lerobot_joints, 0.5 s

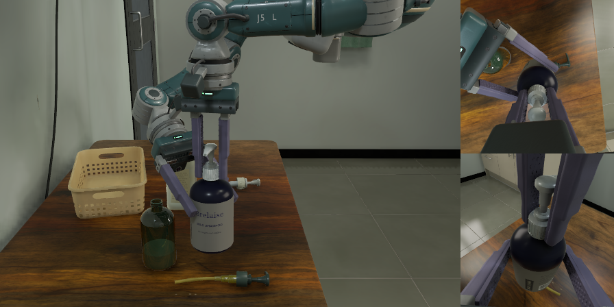R joints 29 11 -23 55 81 -67 91, 390 -9 154, 12 84 -52, 99 -14 0, 70. L joints 71 -3 -82 53 70 -85 -89, 391 -8 210, 0 0 -100, -58 81 0, 26. Torso joints 667. Camera 838 476 482, -67 -66 -35, -70 71 0
{"right_j1.pos": 28.7, "right_j2.pos": 11.4, "right_j3.pos": -23.3, "right_j4.pos": 54.6, "right_j5.pos": 81.1, "right_j6.pos": -67.4, "right_j7.pos": 90.6, "right_grip.pos": 88, "left_j1.pos": 71.3, "left_j2.pos": -3.3, "left_j3.pos": -82.2, "left_j4.pos": 52.6, "left_j5.pos": 70.0, "left_j6.pos": -85.3, "left_j7.pos": -89.0, "left_grip.pos": 33, "t1.pos": 666.7}

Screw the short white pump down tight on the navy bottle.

{"right_j1.pos": 28.7, "right_j2.pos": 11.5, "right_j3.pos": -23.5, "right_j4.pos": 55.0, "right_j5.pos": 80.8, "right_j6.pos": -67.3, "right_j7.pos": 90.9, "right_grip.pos": 75, "left_j1.pos": 72.4, "left_j2.pos": -3.2, "left_j3.pos": -84.9, "left_j4.pos": 52.8, "left_j5.pos": 72.2, "left_j6.pos": -84.0, "left_j7.pos": -149.9, "left_grip.pos": 0, "t1.pos": 666.7}
